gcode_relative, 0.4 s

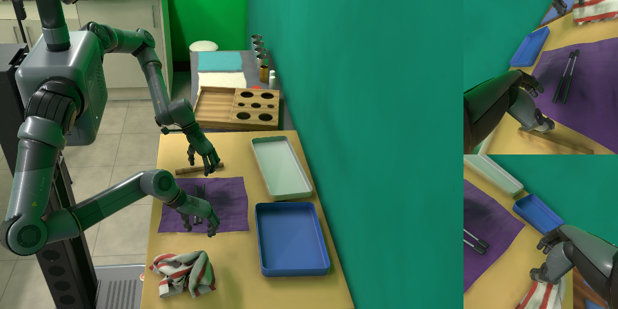R 411 -238 108, 1 -1 -100, 100 -1 1, 44, tips 17 16 123, 26 77 125, 6 77 125, -15 77 121. L 421 93 74, -2 2 -100, -72 69 3, 62, tips 17 -5 124, 27 -84 125, 6 -84 125, -16 -84 121. Base. Camera 425 -1170 1077, 7 80 -60, 100 -8 1

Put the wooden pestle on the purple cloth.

T1 G91 G1 X0.0 Y0.0 Z0.0 A0.0 B0.0 C0.0 S44.2
T2 G91 G1 X-1.1 Y35.1 Z4.2 A-0.7 B-0.5 C-22.9 S57.8
T2 M100 (thumb) 0.1 -1.2 0.1
